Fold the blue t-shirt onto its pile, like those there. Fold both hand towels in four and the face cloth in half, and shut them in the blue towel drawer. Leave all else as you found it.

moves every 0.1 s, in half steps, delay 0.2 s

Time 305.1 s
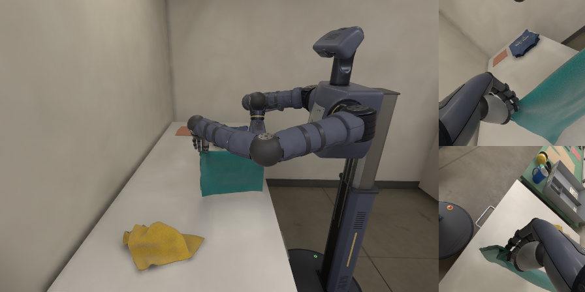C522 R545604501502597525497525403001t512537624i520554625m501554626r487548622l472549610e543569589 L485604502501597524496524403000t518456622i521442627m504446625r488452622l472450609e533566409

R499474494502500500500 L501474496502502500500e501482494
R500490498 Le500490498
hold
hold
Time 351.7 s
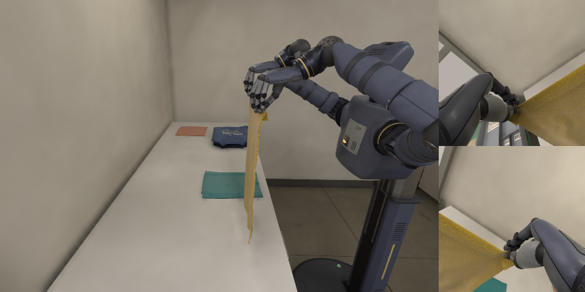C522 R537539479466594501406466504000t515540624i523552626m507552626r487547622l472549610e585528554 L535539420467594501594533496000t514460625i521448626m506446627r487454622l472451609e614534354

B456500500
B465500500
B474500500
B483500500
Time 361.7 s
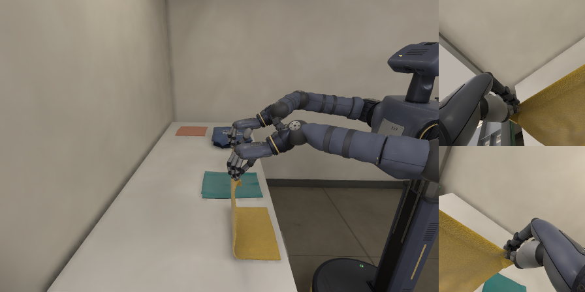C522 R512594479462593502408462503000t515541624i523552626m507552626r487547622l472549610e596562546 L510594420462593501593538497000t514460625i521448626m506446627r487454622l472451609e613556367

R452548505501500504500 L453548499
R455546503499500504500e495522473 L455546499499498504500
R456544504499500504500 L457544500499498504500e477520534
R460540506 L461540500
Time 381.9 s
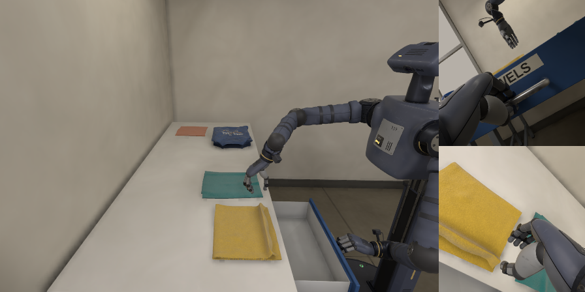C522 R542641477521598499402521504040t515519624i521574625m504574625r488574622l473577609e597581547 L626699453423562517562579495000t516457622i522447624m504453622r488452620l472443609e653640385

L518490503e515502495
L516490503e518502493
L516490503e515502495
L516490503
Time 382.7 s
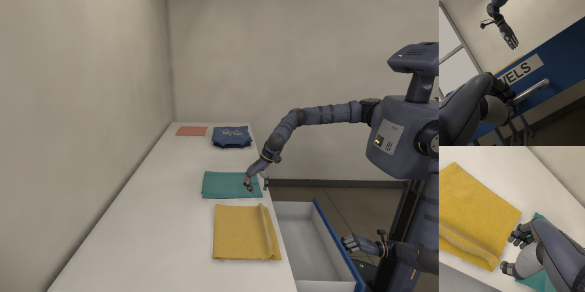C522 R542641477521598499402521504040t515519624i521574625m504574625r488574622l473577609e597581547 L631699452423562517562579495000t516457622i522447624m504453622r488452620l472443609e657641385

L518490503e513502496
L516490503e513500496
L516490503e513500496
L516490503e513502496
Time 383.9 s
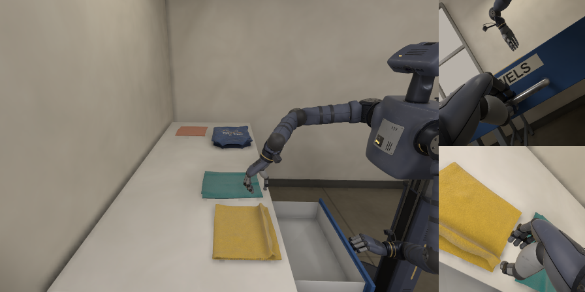C522 R542640477521598499402521504040t515519624i521574625m504574625r488574622l473577609e597581547 L638699452423562517562579495000t516457622i522447624m504453622r488452620l472443609e665642383

L518490503e515500497
L516490503e517500495
L518490503e515500497
L518490503e513500498
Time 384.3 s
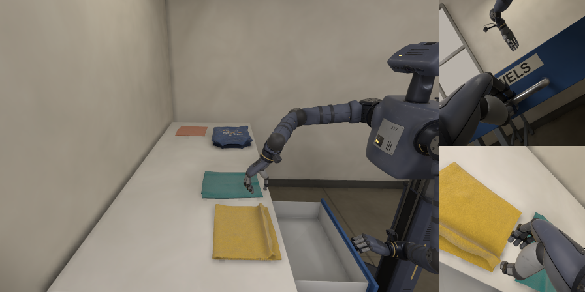C522 R542641477521598499402521504040t515519624i521574625m504574625r488574622l473577609e597581547 L641699452423562517562579494000t516457622i522447624m504453622r488452620l472443609e668642383

L518490503e513500498
L516490503e513500496
L516490503e513500496
L516490503e513500498
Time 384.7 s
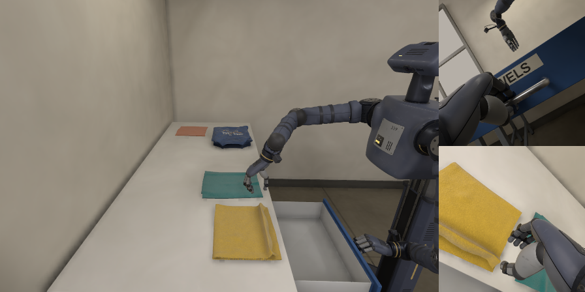C522 R542641477521598499402521504040t515519624i521574625m504574625r488574622l473577609e597581547 L643699452423562517562579494000t516457622i522447624m504453622r488452620l472443609e670643383

L518490503e513500498
L518490503e513500498
L518490503e513500498
L518490503e513500498
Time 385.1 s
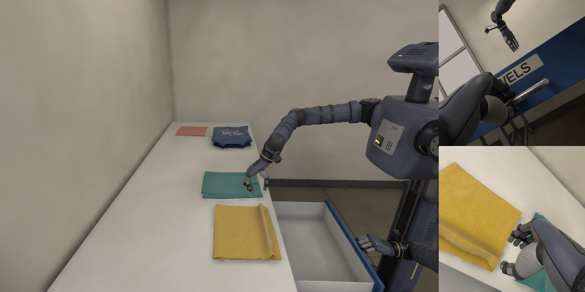C522 R542641477521598499402521504040t515519624i521574625m504574625r488574622l473577609e597581547 L646699452423562517562579494000t516457622i522447624m504453622r488452620l472443609e672643383

L518490503e515500499
L516490503e515500499
L516490503e513500498
L518490503e513500498
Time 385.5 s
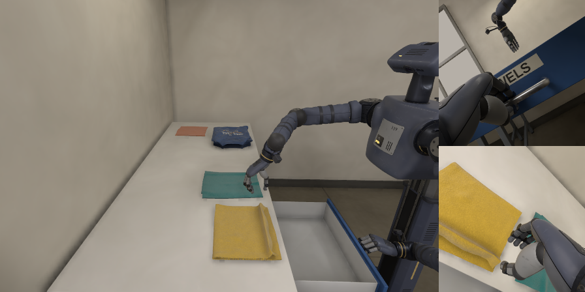C522 R542640477521598499402521504040t515519624i521574625m504574625r488574622l473577609e597581547 L648699452423562517562579494000t516457622i522447624m504453622r488452620l472443609e674643383

L518490503e515498499
L518490503e515498499
L518490503e513500498
L518490503e513500498
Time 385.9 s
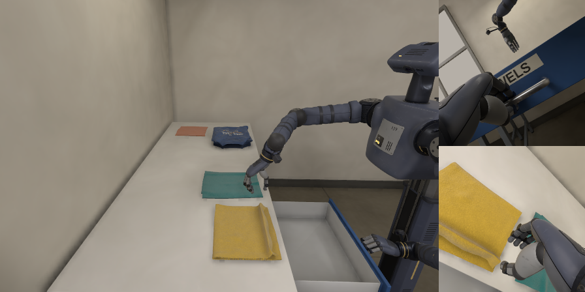C522 R542640477521598499402521504040t515519624i521574625m504574625r488574622l473577609e597581547 L651699452423562517562579494000t516457622i522447624m504453622r488452620l472443609e677643383

L516490503e515498499
L516492503
L518492503
L516490503502500500500
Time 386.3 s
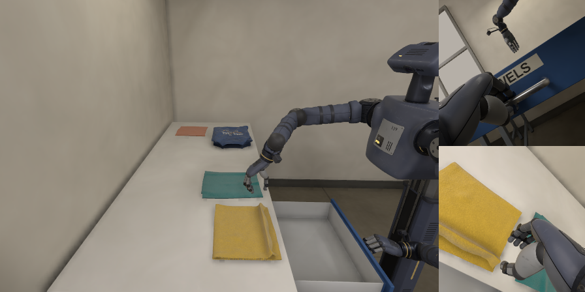C522 R542640477521598499402521504040t515519624i521574625m504574625r488574622l473577609e597581547 L653699451423561517562579494000t516457622i522447624m504453622r488452620l472443609e680643383

hold
hold
hold
L505490503t502481492i499510496m501502499r500501500l501502500e513498496
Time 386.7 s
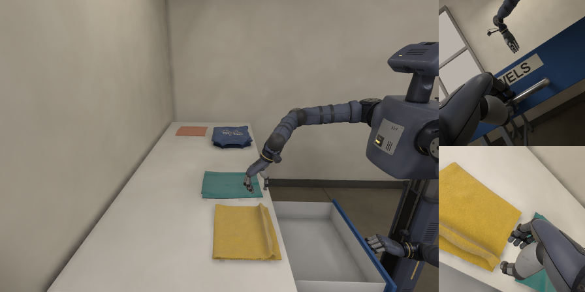C522 R542640477521598499402521504040t515519624i521574625m504574625r488574622l473577609e597581547 L655699451423561518562579494000t516457622i522447624m504453622r488452620l472443609e680643383

L507490504t501500500i500501500m500501500r500500501l500500501e518496493
L507488504t500501500i500499500m500499500r500498500l500498500e518496493
L508490502t500502499i500498499m499497499r500497500l500497500e515496495
L508492502t500501499i500496500m500496500r500495500l500495499
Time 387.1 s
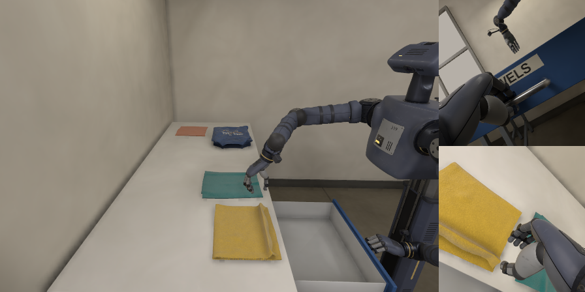C522 R542640477521598499402521504040t515519624i521574625m504574625r488574622l473577609e597581547 L655699452423561518561579495000t515461623i522446625m504452623r487451621l471443610e683642382

Lt501506500i500491501m500489501r500489500l500491499
Lt500513501i500484501m499483501r500483500l500492500
Lt500514501i499489501m500480501r500489500l500491500
Lt500508501i499495500m500490501r500491501l501494500
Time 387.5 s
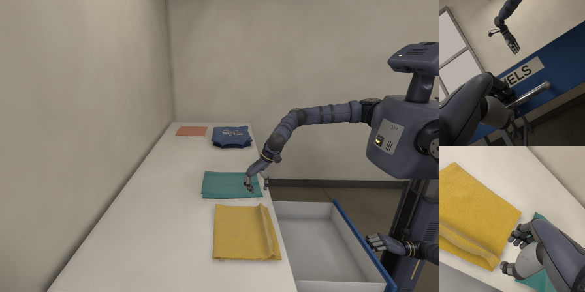C522 R542640477521598499402521504040t515519624i521574625m504574625r488574622l473577609e597581547 L656698452423561518561579495016t515469623i522436625m503440624r487439620l472434609e684642382

Lt500502501m501498501
hold
hold
L504500499t500504500i500495500m500495500r500495500l500495500
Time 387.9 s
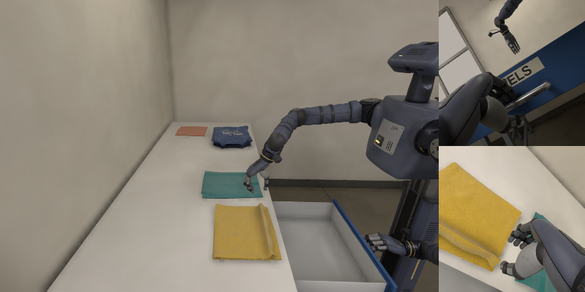C522 R542640477521598499402521504040t515519624i521574625m504574625r488574622l473577609e597581547 L656698452423561518561579495031t515477624i521431625m504430625r487431621l473428609e684642382

R500498502 L507498497
L509498498r500496500
R499496504 L509498498
R501496504 L509498498
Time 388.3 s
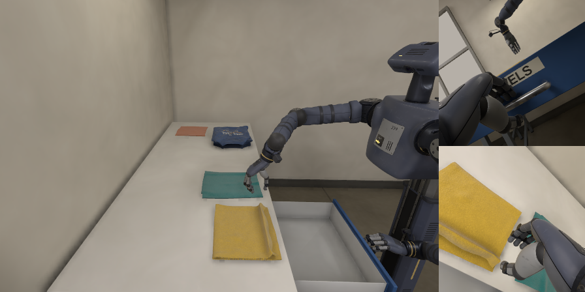C522 R542640477521598499402521504040t515519624i521574625m504574625r488574622l473577609e597581547 L657698451423561518561579495039t515480624i521426625m504426625r487426621l473424609e685642381

R501496506 L507496497
R501496506 L507494497498500500500
R500496508500500502500 L509494498
R500498510 L509494498
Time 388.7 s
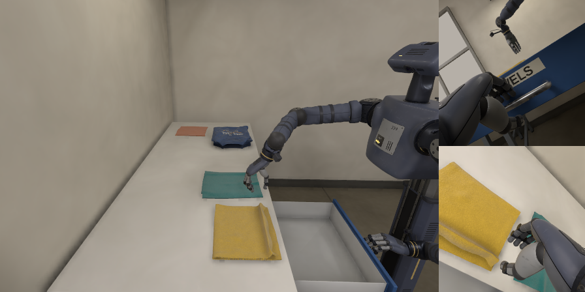C522 R542639478521598499402521504040t515519624i521574625m504574625r488574622l473577609e597580548 L659697451423561518561579495040t515480624i521426625m504425625r487426621l473423609e685641381

R500498512 L509492498e516494493
R502498513 L509490498e520492490
R502496513500500502500 L509490498e516492491
R501496515 L505488497e510494492
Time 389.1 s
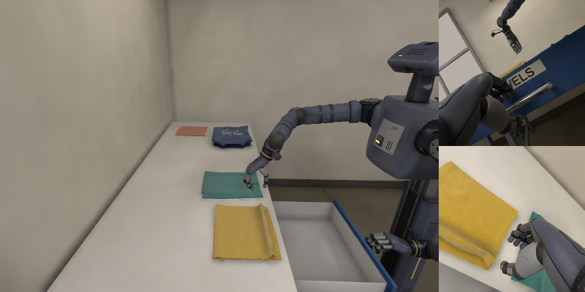C522 R542639481520598499402520504040t515519624i521574625m504574625r488574622l473577609e598580550 L661695450423562517562579494040t515480624i521426625m504425625r487426621l473423609e688640379

R501496516 L505482497
R500496520 L505472497502500502500
R501496525502500502500 L506464499502498502500
R500496531e507492526 L506456499502498502500
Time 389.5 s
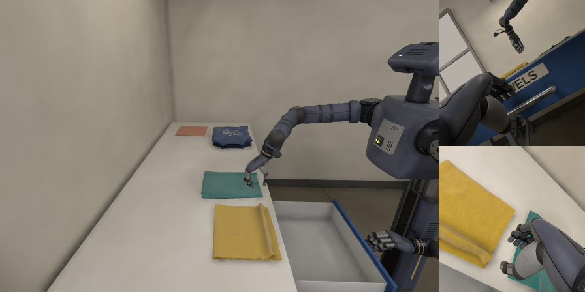C522 R542638484519598499402519503040t515519624i521574625m504574625r488574622l473577609e599580554 L662691450423561518561579495040t515480624i521426625m504425625r487426621l473423609e690638377

R502496533500500502500e508490530 L506448499501498504500e514486480
R501496537500500502500 L505444497503496505500e523482478
R502498539500500502500 L503442496503498507500e518482481
R500498541500500502500 L500448498501498506500e505486483
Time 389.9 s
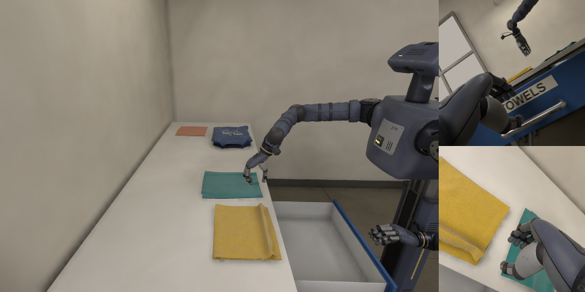C522 R543638491517598499402517504040t515519624i521574625m504574625r488574622l473577609e601579560 L663681449421559517560580497040t515480624i521426625m504425625r487425621l473423609e693635373

R500500541500500502500 L496454499501498504500
R502500543499500504500 L486458499501500504500
R501500545 L472460497501500506500
R501502547499498504500 L456462497501500506500
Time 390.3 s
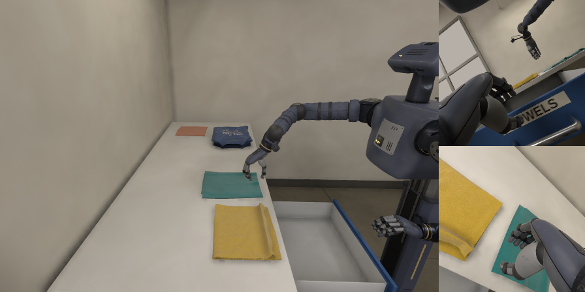C522 R543637500515599499401515503040t515519624i521574625m504574625r488574622l473577609e604578568 L662670449419557516557582498040t515480624i521426625m504425625r487425621l473423609e693633369

R501504549497498504500 L441466499501500506500
R500504551497500504500 L433468499
R501504547497500504500 L433472499499500504500
R500502531 L459482500
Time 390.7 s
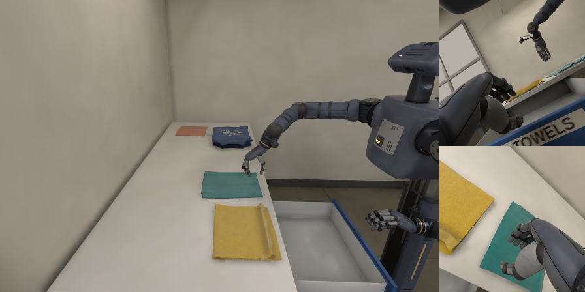C522 R543638510512599497401512503040t515519624i521574625m504574625r488574622l473577609e609579577 L650662448417553516554584499040t515480624i521426625m504425625r487425621l473423609e688631365

L486494499
hold
hold
R500500500
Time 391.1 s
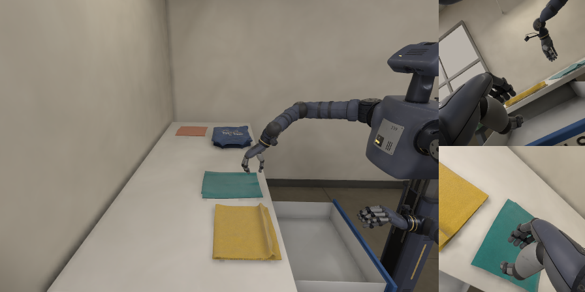C522 R543638514511599497401511502040t515519624i521574625m504574625r488574622l473577609e611579580 L644660448417553516553585498040t515480624i521426625m504425625r487425621l473423609e685630364

hold
R502502513498498502500 L484496501
R500504531e518494524 L455488503
R499506547497498504500 L429484508501500496500
R498506553 L417484516500500492500
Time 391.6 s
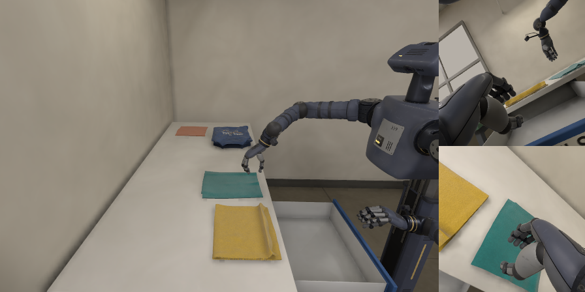C522 R543639516511599496401511501040t515519624i521574625m504574625r488574622l473577609e613579582 L642660448417553516553585498040t515480624i521426625m504425625r487425621l473423609e683630364

R500510553497498504500 L412484523500500488500e456508506
R498510551497498505500 L407484528501500484500e451512513
R498510551497498504500 L404486530500500482500e449514519
R499510549497498504500 L404486534498500479500e448514524
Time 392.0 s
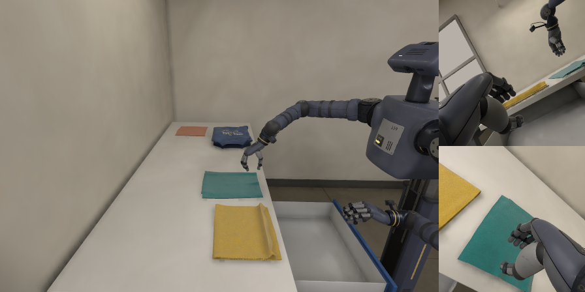C522 R542640526509599495400509500040t515519624i521574625m504574625r488574622l473577609e618579587 L626657451419557516558582498040t515480624i521426625m504425625r487425621l473423609e677631364

R499510545497498504500 L407484537498502477500e445516530
R500510543497498504500 L409482539498502477500e440516533
R498508540 L411480539498502477500e433514540
R499508538498498502500 L410476543497504475500e424508546
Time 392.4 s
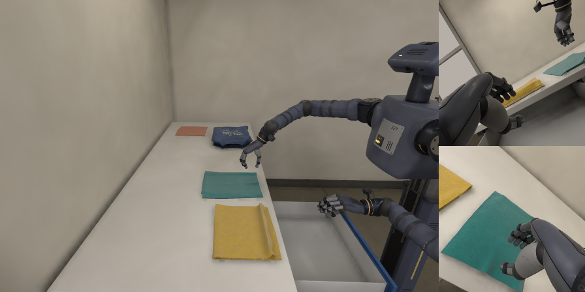C522 R542642537506600493400505498040t515519624i521574625m504574625r488574622l473577609e625580594 L604654460431570516571571497040t515480624i521426625m504425625r487425621l473423609e663635371

R499508538497498504500 L411476550498506471500e416504553
R499508536 L414476554498506471500e411498560
R498506532498500502500 L418476555496506471500e412490564
R498506530498500502500 L422480554496506471500e416484565
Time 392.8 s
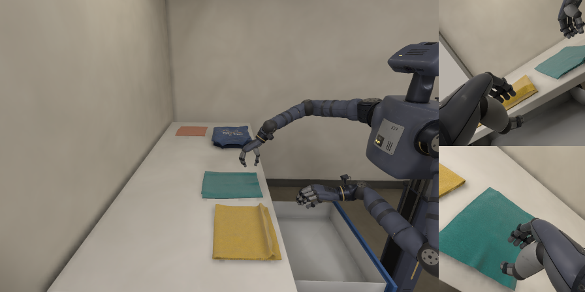C522 R541644545504600491400503497040t515519624i521574625m504574625r488574622l473577609e629580597 L585650470446583517583555494040t515480624i521426625m504425625r487425621l473423609e645636383

R499506526 L426486553497504473500e424480565
R500506522500500502500 L431492552499504475500e434478564
R498504520500498502500 L435494550498502479500e443478562
R498504520498498502500 L441496550498500481500e451476564
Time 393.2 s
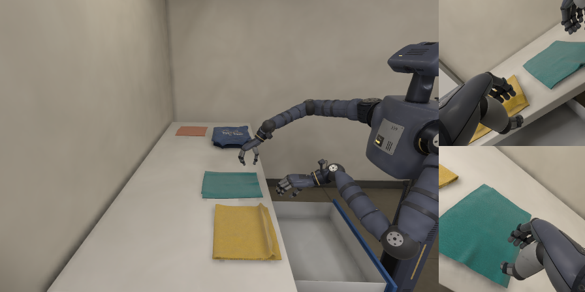C522 R541645551503599490400502497040t515519624i521574625m504574625r488574622l473577609e632580599 L569646481465592516592537489040t515480624i521426625m504425625r487425621l473423609e628632397

R498504518 L446498548498500481500e455476562
R499502516 L446500546500500482500e460474559
R500502512 L450500545499500484500
R498502512500500502500 L453498544499500485500
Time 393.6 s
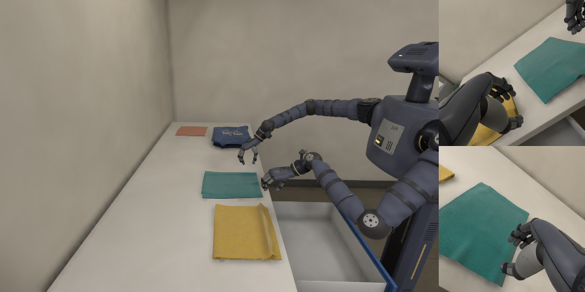C522 R541647555502599489400501496040t515519624i521574625m504574625r488574622l473577609e633580600 L556646492480597515597522488040t515480624i521426625m504425625r487425621l473423609e618626411

R500502512 L457500542498500487500
R500502510 L461502541498500487500e473464552
R498502508498498500500 L466502540498500487500e469454545
R499502506 L466502536498500489500e468450540
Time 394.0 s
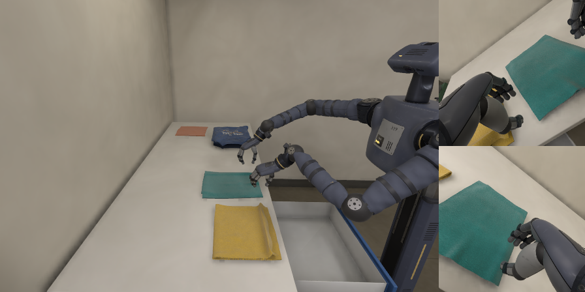C522 R540647558501599489400501496040t515519624i521574625m504574625r488574622l473577609e634580600 L547647502491599513599511488040t515480624i521426625m504425625r487425621l473423609e612619423

R499500506 L469502535500500492500e472450537
R499500506500500502500 L471502531500498492500e476450538
R501500504 L481500525499498494500e486462532
R502500502
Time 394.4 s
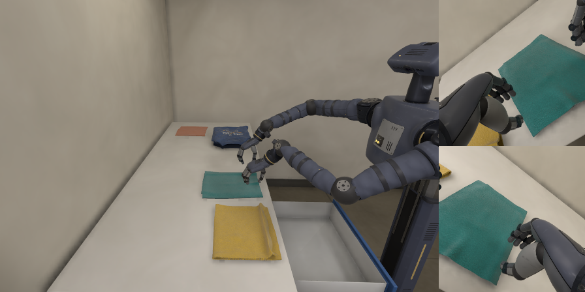C522 R540647559501599488400501495040t515519624i521574625m504574625r488574622l473577609e634580601 L540647510499599512599502487040t515480624i521426625m504425625r487425621l473423609e606608432

hold
hold
hold
R500500500
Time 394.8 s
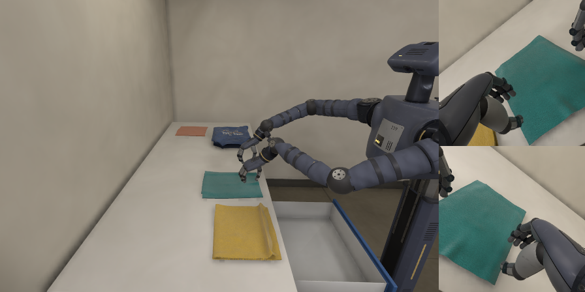C522 R540647560501599487400500495040t515519624i521574625m504574625r488574622l473577609e635580601 L538647512501599512599500488040t515480624i521426625m504425625r487425621l473423609e605606434

B504500500
B517500500
B533500500
L490506498500500498500 B543500500
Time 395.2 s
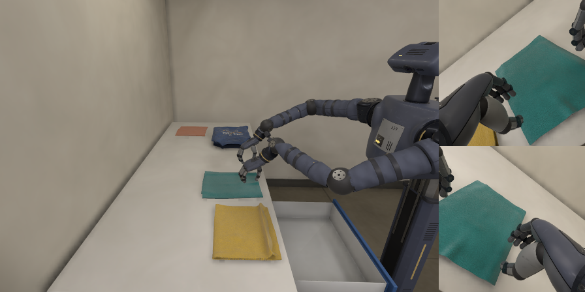C522 R539647560500599487400500495040t515519624i521574625m504574625r488574622l473577609e632580601 L538647512501599512599501488040t515480624i521426625m504425625r487425621l473423609e602606434

B545500500
B538500500
L506494501 B523500500
hold
